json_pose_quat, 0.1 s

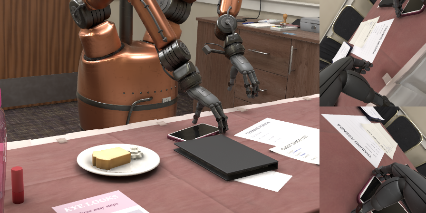R 619 -90 14, -2 11 -99, 94 33 1, 81, tips 12 -11 103, 18 89 104, 3 90 105, -11 90 102. L 503 122 59, 0 0 -100, -100 0 0, 81, tips 13 10 103, 18 -89 104, 3 -89 105, -11 -90 102. Camera 1672 -966 455, -80 53 -28, 55 84 4
{"right": {"position": [0.619, -0.090, 0.014], "rotation": [0.040, -0.578, -0.814, -0.036], "gripper": 0.081, "thumb": [0.012, -0.011, 0.103], "index": [0.018, 0.089, 0.104], "middle": [0.003, 0.090, 0.105], "ring": [-0.011, 0.090, 0.102]}, "left": {"position": [0.503, 0.122, 0.059], "rotation": [0.000, 0.707, -0.707, 0.000], "gripper": 0.081, "thumb": [0.013, 0.010, 0.103], "index": [0.018, -0.089, 0.104], "middle": [0.003, -0.089, 0.105], "ring": [-0.011, -0.090, 0.102]}}

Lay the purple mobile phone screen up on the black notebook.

{"right": {"position": [0.620, -0.089, 0.023], "rotation": [0.040, -0.582, -0.811, -0.037], "thumb": [0.013, -0.011, 0.103], "middle": [0.003, 0.089, 0.105], "ring": [-0.010, 0.089, 0.102]}}
